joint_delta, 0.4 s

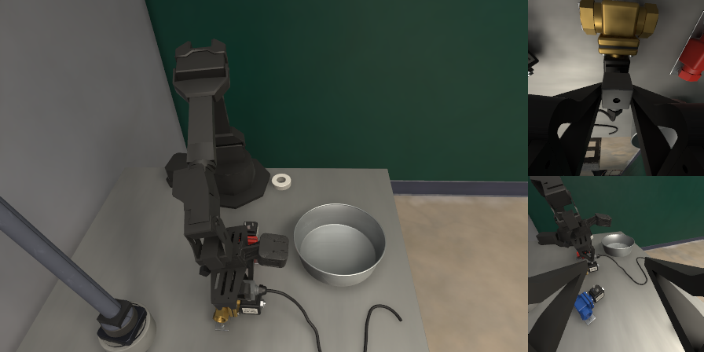R joints 39 -19 139 106 40 53, 273 -141 229, 21 95 -24, 98 -19 8, 66. L joints 73 14 100 -16 68 88, 226 103 82, 24 10 -97, -16 99 6, 28. Camera 395 -234 698, -24 71 -66, 96 25 -8

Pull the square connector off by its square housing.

L496472529503465505490
